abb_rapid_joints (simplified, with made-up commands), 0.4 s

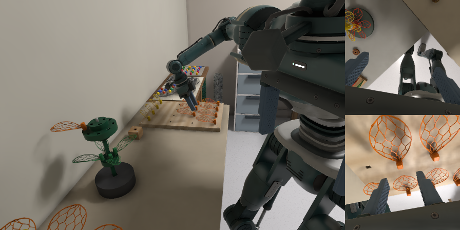R joints 91 110 -118 110 92 -85 -149, 164 -495 60, -34 20 -92, -53 -85 2, 47. L joints -10 133 32 127 134 -77 48, 312 236 345, 0 0 -100, -1 -100 0, 110. Torso joints 436. Base. Camera 512 404 518, -23 -86 -46, -95 30 -9
T_ROB_R: MoveAbsJ [90.8,109.5,-117.6,109.5,92.2,-84.9,-148.9], v10, fine, tool0;
T_ROB_R: g_MoveTo 47.4;
T_ROB_L: MoveAbsJ [-10.1,132.7,32.3,127.3,133.8,-77.4,48.2], v10, fine, tool0;
T_ROB_L: g_MoveTo 110.0;
Set_torso [435.7];
Set_base [0.0,0.0,0.0];

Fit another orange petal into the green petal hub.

T_ROB_R: MoveAbsJ [90.7,108.9,-118.6,108.5,92.8,-83.3,-149.5], v10, fine, tool0;
T_ROB_R: g_MoveTo 19.4;
T_ROB_L: MoveAbsJ [-10.1,132.8,32.3,127.2,133.9,-77.4,48.2], v10, fine, tool0;
Set_base [-0.3,-0.1,0.0];
